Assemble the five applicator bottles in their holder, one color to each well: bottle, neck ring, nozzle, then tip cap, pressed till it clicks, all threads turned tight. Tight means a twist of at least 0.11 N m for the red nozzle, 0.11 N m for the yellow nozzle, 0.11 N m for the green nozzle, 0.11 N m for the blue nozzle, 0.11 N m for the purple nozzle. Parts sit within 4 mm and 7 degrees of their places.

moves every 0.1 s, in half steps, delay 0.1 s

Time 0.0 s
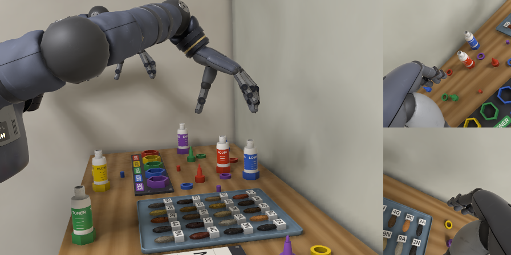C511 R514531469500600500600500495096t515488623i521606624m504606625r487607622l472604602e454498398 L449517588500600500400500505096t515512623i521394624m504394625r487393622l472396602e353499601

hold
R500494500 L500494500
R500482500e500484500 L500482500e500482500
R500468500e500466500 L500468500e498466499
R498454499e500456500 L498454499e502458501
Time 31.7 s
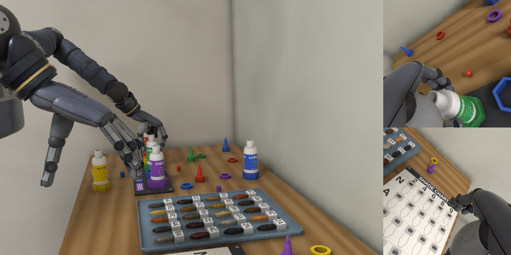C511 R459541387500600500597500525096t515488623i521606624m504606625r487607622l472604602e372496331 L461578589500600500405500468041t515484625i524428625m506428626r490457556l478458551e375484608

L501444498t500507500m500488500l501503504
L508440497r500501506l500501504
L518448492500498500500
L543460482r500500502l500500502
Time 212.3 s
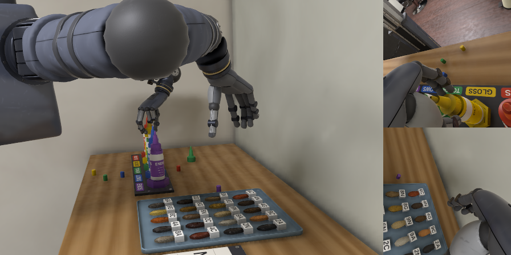C511 R513541466500600500558500581096t515488623i521606624m504606625r487607622l472604602e483496367 L457567611500600500559500581037t514479625i524427626m506427625r490459559l478460554e409503592

Re500500500 L497500501500394500500r500501505l500500502
L497500501500394500500t501500500r500501504l501500502e403496546
L498500499500392500500r500500502l501500502
L500496500501392498500r500500502e377490536
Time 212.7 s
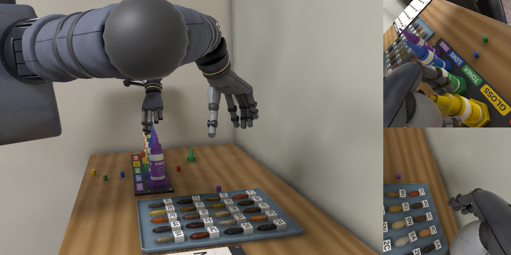C511 R513541466500600500558500581096t515488623i521606624m504606625r487607622l472604602e483497367 L456567612499600501483499599037t515479625i524427626m506427625r490460564l479461557e389503601

L500496500499392497500r500500502l500500502
L498498499499392497500e388478517
L498498499501396498500
L501498498501408498500l501500501
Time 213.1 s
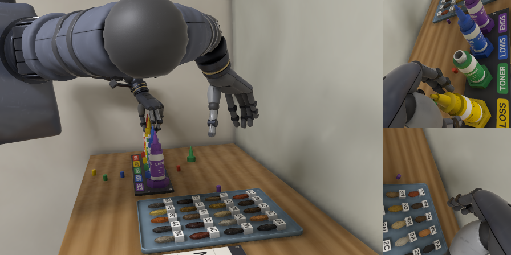C511 R513541466500600500558500581096t515488623i521606624m504606625r487607622l472604602e483495367 L456566612499600500418499558037t515479625i524427626m506427625r490460566l478461559e367499605

Re500504500 L501500496501420498500e449466499
L501500498501428498500
L501498498501436498500
L499498497500442500500
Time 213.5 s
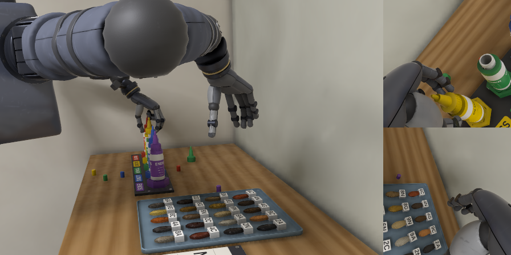C511 R513541466500600500558500581096t515488623i521606624m504606625r487607622l472604602e483496367 L456566612500600500400500507037t515479625i524427626m506427625r490460566l479461559e359492605

L499500497500444500500
L501500498500442500500e498502499
L502500501500436500500
L499500502500430500500
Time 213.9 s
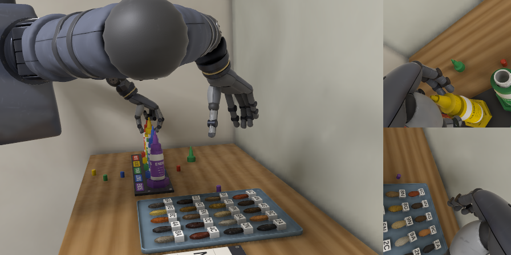C511 R513541466500600500558500581096t515488623i521606624m504606625r487607622l472604602e483497367 L456567611499600500407499464037t515479625i524427626m506427625r490460566l479461559e358490604

L501496503501422498500
L502500501500410500500
L502500501500398500500
L502500501502392501500e589502496
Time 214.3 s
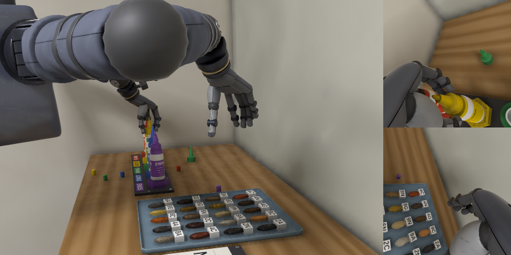C511 R513541466500600500558500581096t515488623i521606624m504606625r487607622l472604602e483497367 L456566611500600499448500415037t515479625i524427626m506427625r490460566l479461559e367493605

L502500501502396501500
L503500499500406500500
L499502497499418502500
L498500499499436502500e554506487
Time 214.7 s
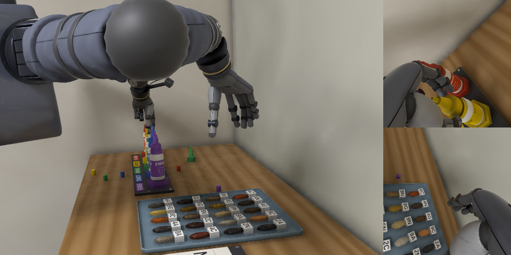C511 R513541466500600500558500581096t515488623i521606624m504606625r487607622l472604602e483497367 L456566611501600500515500401037t515479625i524427626m506427625r490460566l479461559e384495603

L500500500499456502500
L500498500499478502500
hold
hold
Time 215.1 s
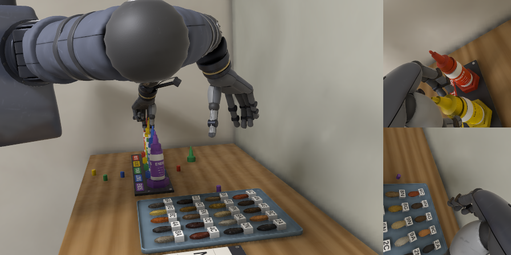C511 R513541466500600500558500581096t515488623i521606624m504606625r487607622l472604602e483497367 L456566611500600500535500406037t515479625i524427626m506427625r490460566l479461559e389495601

Lt500497500i500503500m500502500
Lt500494500i500506500m500505500
Lt500494500i500506500
Lt500494500i500506500m500505500
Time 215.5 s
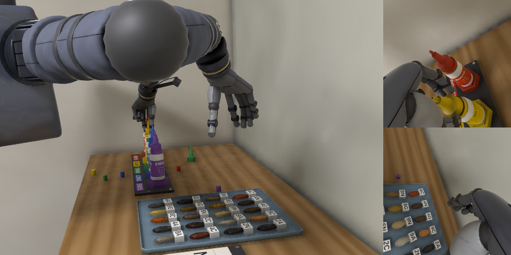C511 R513541466500600500558500581096t515488623i521606624m504606625r487607622l472604602e483497367 L456566611500600500535500406028t515475625i524432626m506431625r490460566l479461559e389495601

Lt500497500i500506500m500505500
Lt500500499i499501500m500505500
Lt500497499i499503499m500501500
Lt501488497i499506498m500502498r500500499l500500499
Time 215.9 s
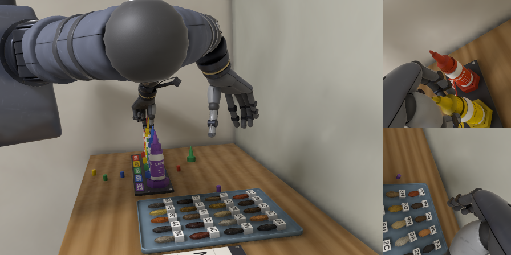C511 R513541466500600500558500581096t515488623i521606624m504606625r487607622l472604602e483497367 L456566611500600500535500406026t515475625i524434626m506435626r490460566l479461559e389495601

Lt501481496i499509498m500505498r500500497l500500497
L500500500m500506498
Lt501484496i499509498m500506498r500500497l501500497
L500500500500530500500i498510497m500507497r500500497l501499498
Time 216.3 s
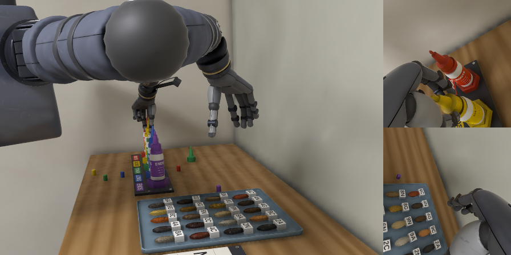C511 R513541466500600500558500581096t515488623i521606624m504606625r487607622l472604602e483497367 L456566611500600500535500406023t515472625i524434626m506434625r490460563l479461556e389495601

L499502502500574500500l501499498e440488515
L497502501500600500500r500500497l500500498
L496502499499606497500t502482495i499510497l500500498e404490514
L498502499498606499500t502480494i499511497m500508497r500499497l500500498
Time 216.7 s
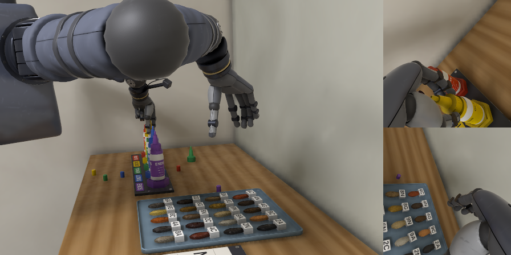C511 R513541466500600500558500581096t515488623i521606624m504606625r487607622l472604602e483497367 L456566611500600500471500404023t515473625i524434626m506435625r490460560l479460554e374493604

L500502500500606500500t502479494i498512497l500499498e415496503
L500500500501596498500r500499498
L498502499499584497500r500499498l500499499e454484497
L499502502498576499500
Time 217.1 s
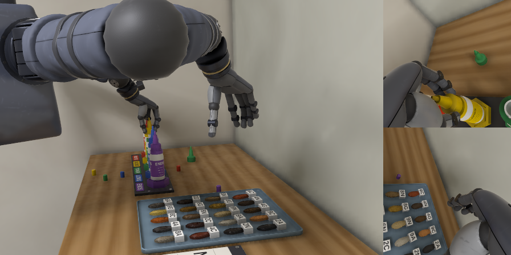C511 R513541466500600500558500581096t515488623i521606624m504606625r487607622l472604602e483497367 L456566611500600500416500446022t515472625i524434626m506435625r490459557l478459552e360491605

L499502502500568500500
L499502502500562500500r499499499
L499502502500558500500
L499502502500558500500e501532503
